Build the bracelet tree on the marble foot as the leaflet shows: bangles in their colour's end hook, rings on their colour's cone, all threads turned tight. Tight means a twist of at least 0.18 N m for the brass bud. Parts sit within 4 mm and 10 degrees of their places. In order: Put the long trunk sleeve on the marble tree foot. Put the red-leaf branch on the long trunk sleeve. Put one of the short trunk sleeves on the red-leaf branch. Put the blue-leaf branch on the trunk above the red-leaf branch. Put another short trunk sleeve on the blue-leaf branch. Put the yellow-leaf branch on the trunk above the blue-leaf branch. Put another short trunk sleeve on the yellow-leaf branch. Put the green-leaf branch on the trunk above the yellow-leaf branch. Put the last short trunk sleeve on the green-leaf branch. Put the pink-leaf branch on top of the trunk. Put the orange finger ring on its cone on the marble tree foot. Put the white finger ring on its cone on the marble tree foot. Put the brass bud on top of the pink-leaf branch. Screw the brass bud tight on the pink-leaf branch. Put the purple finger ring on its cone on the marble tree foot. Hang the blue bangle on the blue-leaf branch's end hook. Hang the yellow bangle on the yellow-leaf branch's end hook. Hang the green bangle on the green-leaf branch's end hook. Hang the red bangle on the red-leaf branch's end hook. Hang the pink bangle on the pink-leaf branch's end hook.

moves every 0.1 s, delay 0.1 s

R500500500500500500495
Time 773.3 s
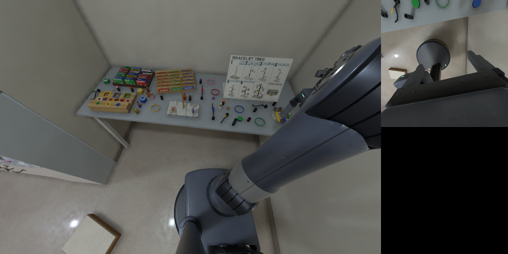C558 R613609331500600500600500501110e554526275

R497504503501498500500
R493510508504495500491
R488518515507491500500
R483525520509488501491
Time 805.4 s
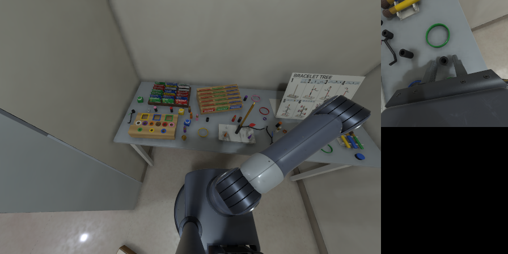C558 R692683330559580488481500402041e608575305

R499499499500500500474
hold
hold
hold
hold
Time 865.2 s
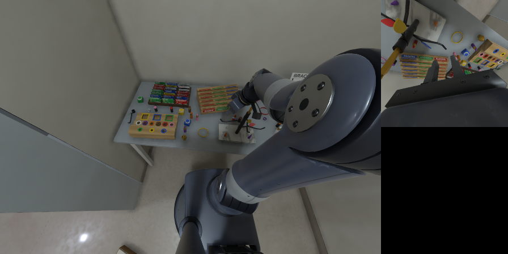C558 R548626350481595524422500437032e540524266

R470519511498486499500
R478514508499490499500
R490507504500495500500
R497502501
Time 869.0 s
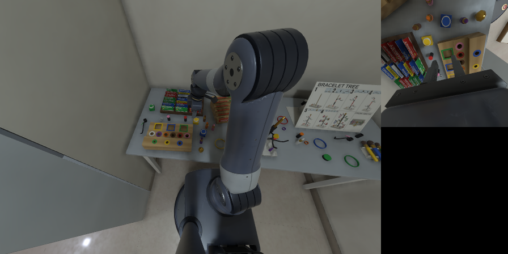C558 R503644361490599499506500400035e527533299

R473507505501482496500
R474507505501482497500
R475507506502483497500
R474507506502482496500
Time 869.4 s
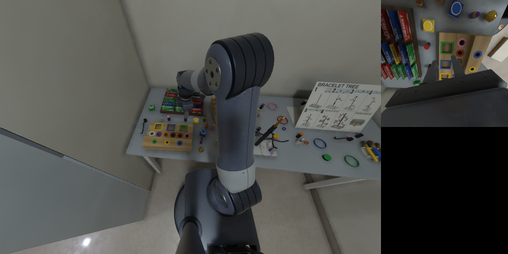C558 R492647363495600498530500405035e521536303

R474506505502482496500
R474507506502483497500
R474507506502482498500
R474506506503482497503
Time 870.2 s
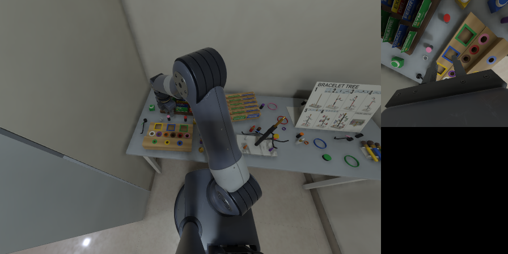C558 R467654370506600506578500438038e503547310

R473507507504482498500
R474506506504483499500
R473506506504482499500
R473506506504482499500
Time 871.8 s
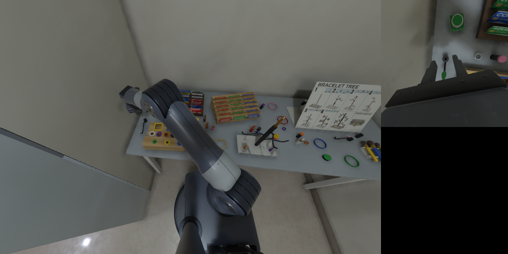C558 R421666381490595529594500533041e482568314

hold
R500499499
hold
hold
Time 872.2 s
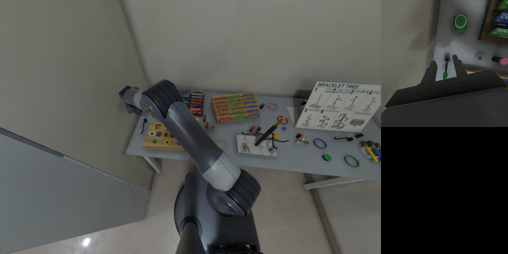C558 R421666381490595529594500533041e481568314

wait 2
R501499499500499500500
R502499499
R502498499
hold
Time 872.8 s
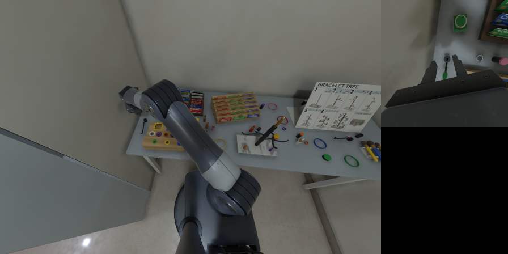C558 R421666381490595529594500534041e482568314

R501499499
hold
R501501499
R502508497
R502515496
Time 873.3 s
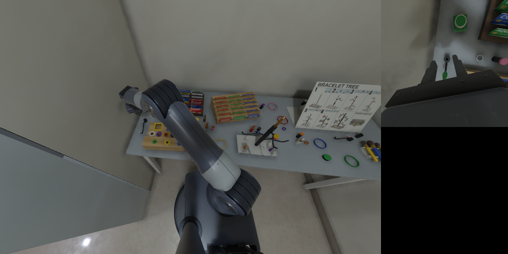C558 R421667381490595529594500534041e481569315

R502521496500501500500
R502523497
R502522499
R501520500
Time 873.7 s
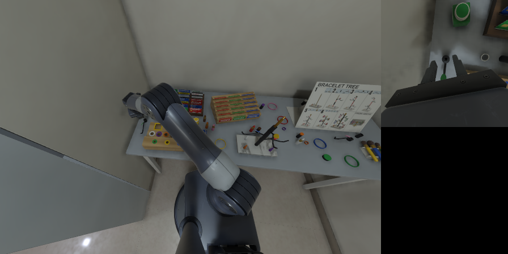C558 R421676380490595529594500533041e480572316

R501519500
R501516499
R501510499
hold
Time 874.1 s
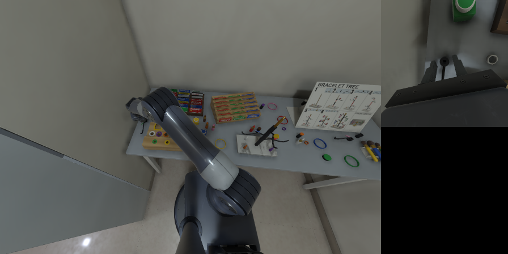C558 R422684380490595529594500533041e478578317

hold
R501499499500500500476
hold
hold
hold
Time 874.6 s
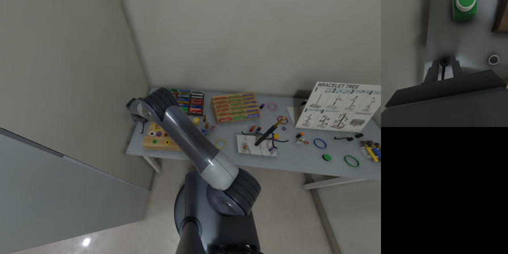C558 R421684380490595529594500533027e478578317

hold
hold
R501499499501500500494
hold
hold
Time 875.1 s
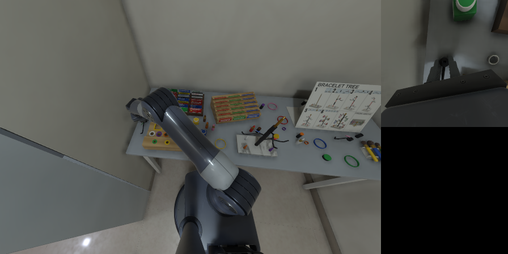C558 R422684380490595529594500533022e478578317

hold
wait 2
R501488500
R501475500
R501462498500499501500
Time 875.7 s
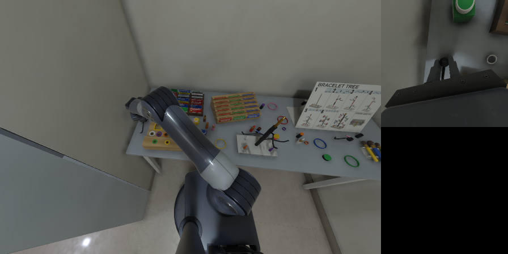C558 R422679380490595530594499533022e479574316

R502454496500497500500
R504451493499492500500
R505450489499487500500
R506453486500484500500
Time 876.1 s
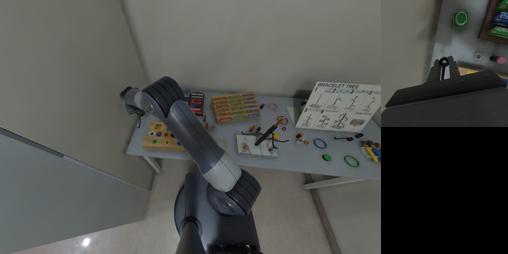C558 R423659377486595528590500544022e485561311

R506458484500482500500
R507459484500482500500
R507459485500482499500
R507460484500482499500
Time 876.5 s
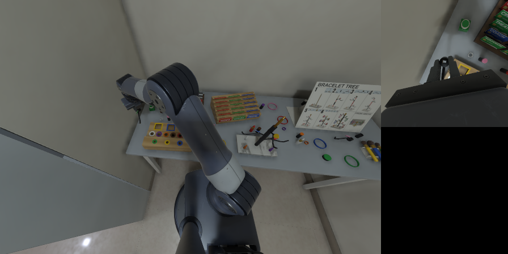C558 R425640371479595523574500567022e493549304

R507461484500482500500
R507461485500483500500
R507463486499484500500
R506469488499486500500
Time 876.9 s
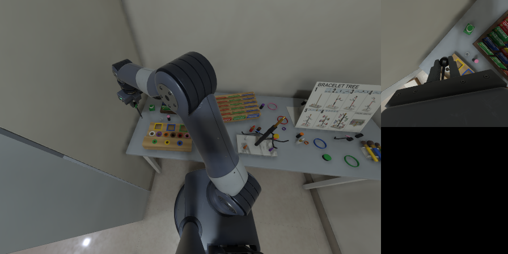C558 R428624364474595517554500584022e501541298

R505478492500490500500
R503488495500495500500
R501496498
hold
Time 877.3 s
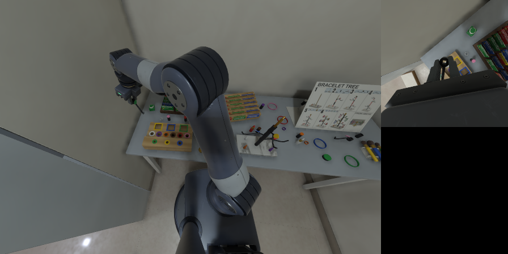C558 R429618362473595514546500589022e503539297

hold
hold
B499496500
B499489500
B498480500
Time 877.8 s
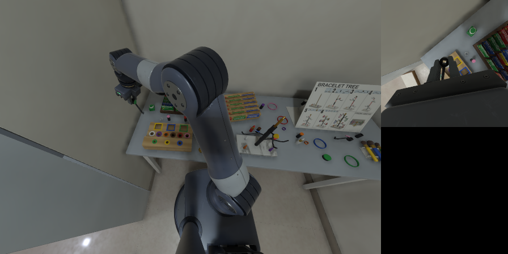C558 R429618362473595514546500589022e504539296

B497473499
B496466499
B495459499
B494452499
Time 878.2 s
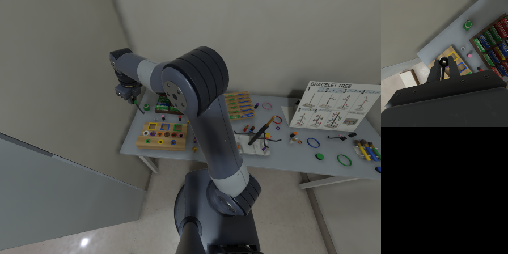C558 R429618362473595514546500589022e504539297

B494447499
B494444499
B493438499
B492434498
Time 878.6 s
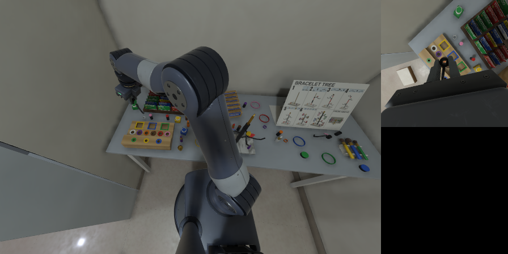C558 R429618362473595514546500589022e504539297

B492432498
B492432498
B492430499
B492430499
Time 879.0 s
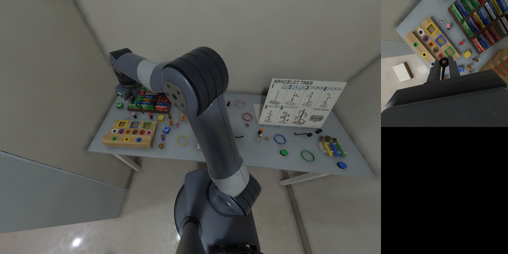C558 R429618362473595514546500589022e508539296

B493433499
B493435498
B493437498
B493442499
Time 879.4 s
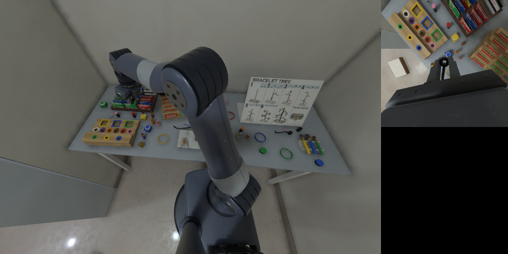C558 R429618362473595514546500589022e503539297

B493446499
B494451499
B495457499
B496463499
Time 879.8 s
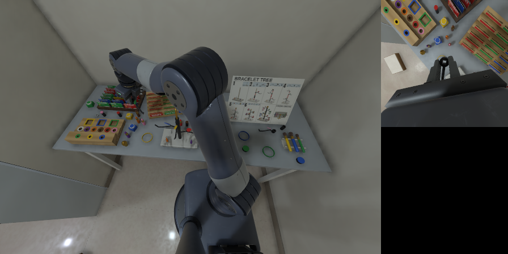C558 R428618362472595514546500589022e503539297

B497470499
B498478500
B498486500
B499493500
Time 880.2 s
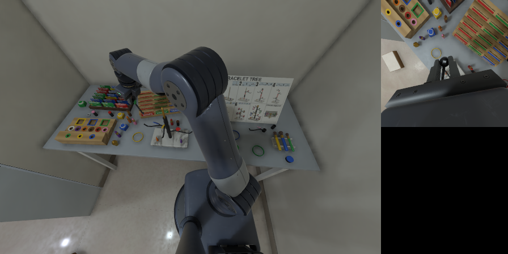C558 R428618362473595514546500589022e503539297

hold
hold
hold
hold
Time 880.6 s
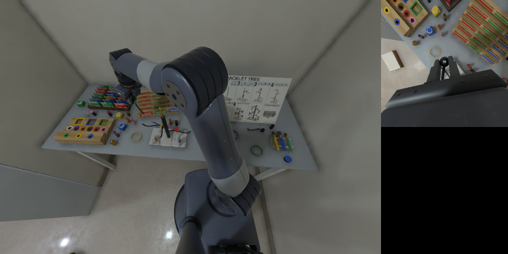C558 R429618362473595514546500589022e503539297

R504491498500496500500
R507482496500492500500
R512476493500489500500
R516474490500486500500
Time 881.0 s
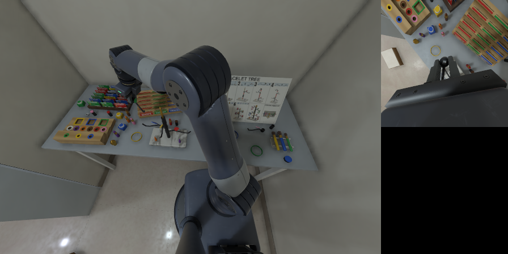C558 R430614361472595513541500591022e505538296

R521476487500484500500
R524481485500483500500
R528486483500483500500
R531491482499483500500
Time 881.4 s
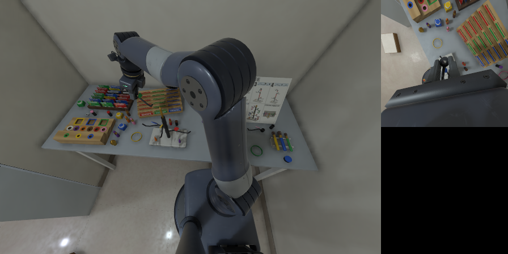C558 R438604356469595506518500598022e512533291

R535496480499482500500
R537500479500483499500
R537501479500483499500
R535501480500484500500
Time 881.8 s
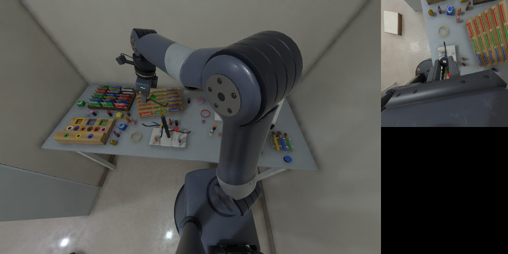C558 R452602348469595497492500600022e521528284

R528501484500487500500
R519500489500491499500
R511500494
R505500497500498500500
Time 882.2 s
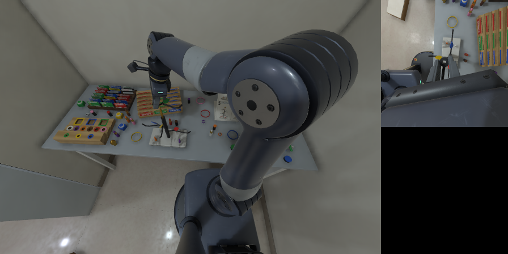C558 R465603340471595491472500596022e528526277

hold
R501499500
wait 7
R501500500
hold
hold
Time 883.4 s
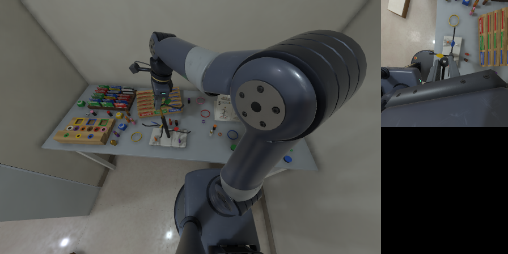C558 R465603340470595491471500596022e528526277

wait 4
R502502508
R504504516500501500500
R503509513
R502512504
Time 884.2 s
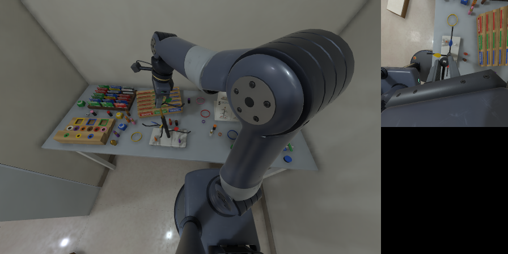C558 R466604344470595491471500596022e527526280

R501513500
R501513500
R501513499
R501514499
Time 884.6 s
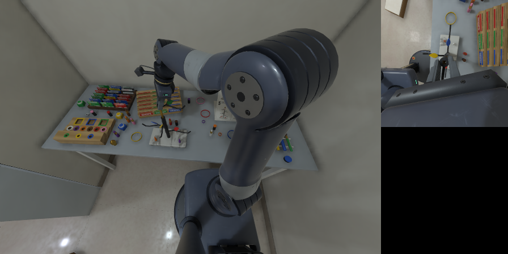C558 R466611345470595491472500596022e526527282

R501519499
R501523500
R501523500
R501522500
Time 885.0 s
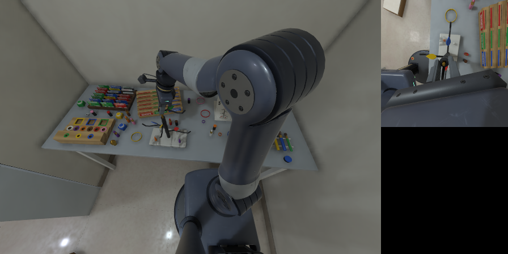C558 R466618345470595491472500596022e524528285

R501517499
R501512499
R501507500
R501502500
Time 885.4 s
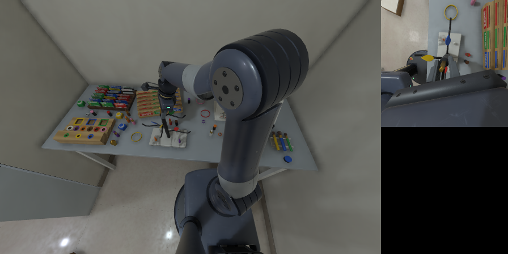C558 R466627345470595491472500596022e522529288

hold
hold
R501499499500500500513
hold
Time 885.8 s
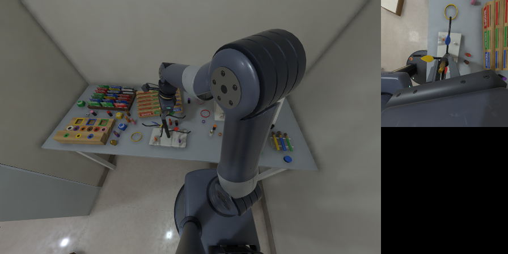C558 R466627345470595491472500596027e522529288

hold
hold
R503494501
R506483502
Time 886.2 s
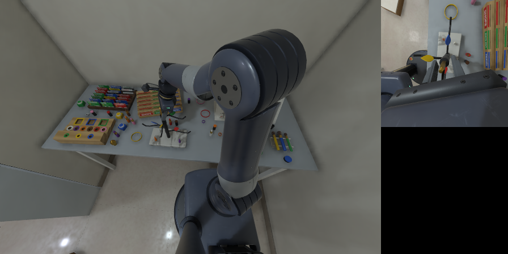C558 R466626345470595491472500596035e523529287

R510470502500502500500
R514459504500505500500
R522458505500510499500
R532466506500514497500
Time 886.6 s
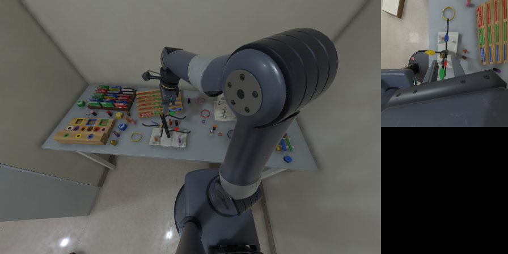C558 R472611347470595494480500598035e528526281

R541481507500516497500
R548499507500516497500
R551512506500515497500
R551518506500514497500
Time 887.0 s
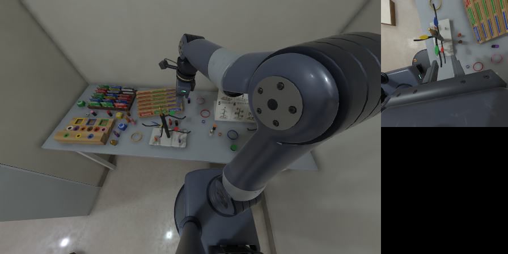C558 R492608350474597500503501600035e534525274

R552520506500514497500
R552521506500514497500
R550520505500513497500
R550520505500513497500
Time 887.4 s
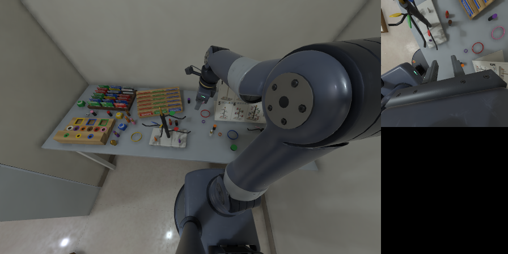C558 R515617352478597505524501597035e537525273

R550520505499514497503
R550520505499514497500
R550521505499513497500
R551521505499513497500
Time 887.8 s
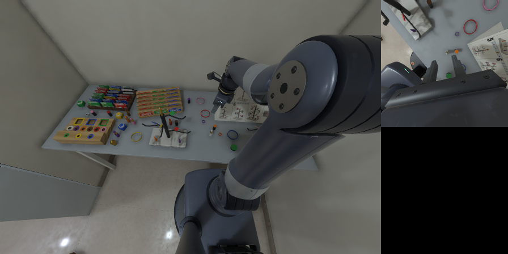C558 R537626355483598508544501590038e540525278

R551521506499513497500
R551521506499514497500
R550520505499514497500
R551520505499514497500
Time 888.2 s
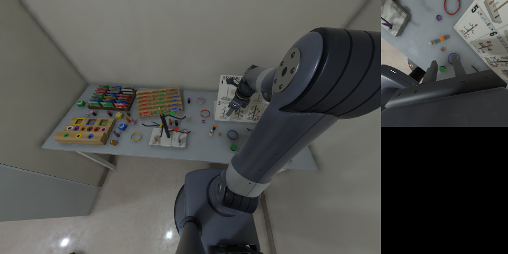C558 R559636357488599509562501579038e546528286

R551520505498513497500
R551521505498513497500
R549520505498514498500
R549520505498514498500
